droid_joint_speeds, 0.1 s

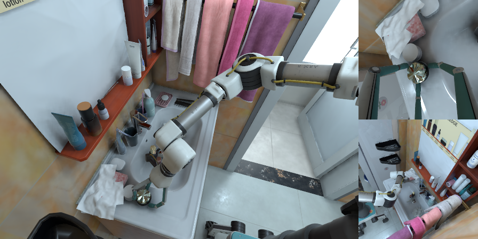R joints 67 29 -98 80 -122 44 30, 609 -12 137, 38 25 -89, -74 -49 -45, 64, tips 0 -38 199, 33 19 200, -33 19 199. Torso joints 508. Base. Camera 453 211 895, 13 -65 -75, -96 -27 6

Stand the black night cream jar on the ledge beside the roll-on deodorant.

[0.00, 0.00, 0.00, 0.00, 0.00, 0.00, 0.00, 0.74, 0.000, 0.000, 0.000, -0.020, -0.012, 0.000, 0.000, 0.000, 0.000, 0.000, 0.000, 0.000, 0.00]
